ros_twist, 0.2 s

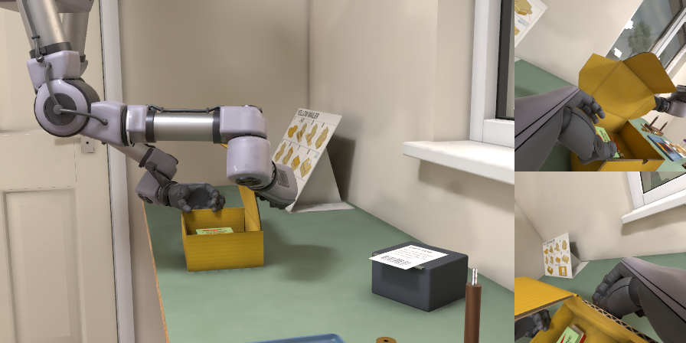R 438 -51 943, -35 77 -53, 91 42 0, 0, tips 15 44 123, 21 52 125, 5 49 124, -11 41 63, -27 38 57. L 299 96 880, 22 -95 -24, -97 -18 -17, 44, tips 19 -17 124, 23 -76 125, 5 -76 125, -11 -40 66, -27 -37 60. Base. Camera 431 -1254 1180, 0 99 -16, 100 0 -1

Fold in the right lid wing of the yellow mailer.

right_twist: {linear: {x: -0.005, y: -0.013, z: 0.002}, angular: {x: 0.00, y: 0.00, z: 0.00}}
right_gripper: {position: 0.011}
right_thumb: {thumb_x: -0.005, thumb_y: -0.106, thumb_z: 0.015}
right_index: {index_x: 0.008, index_y: 0.091, index_z: 0.013}
right_middle: {middle_x: 0.000, middle_y: 0.099, middle_z: 0.015}
right_ring: {ring_x: 0.000, ring_y: 0.000, ring_z: 0.014}
right_little: {little_x: 0.000, little_y: 0.000, little_z: 0.000}
left_twist: {linear: {x: 0.000, y: 0.000, z: 0.000}, angular: {x: 0.00, y: 0.00, z: 0.00}}
left_gripper: {position: 0.051}
left_thumb: {thumb_x: 0.000, thumb_y: 0.000, thumb_z: 0.000}
left_index: {index_x: 0.000, index_y: 0.000, index_z: 0.000}
left_middle: {middle_x: 0.000, middle_y: 0.000, middle_z: 0.000}
left_ring: {ring_x: 0.000, ring_y: 0.000, ring_z: 0.000}
left_little: {little_x: 0.000, little_y: 0.000, little_z: 0.000}
cmd_vel: {linear: {x: 0.000, y: 0.000}, angular: {z: 0.00}}
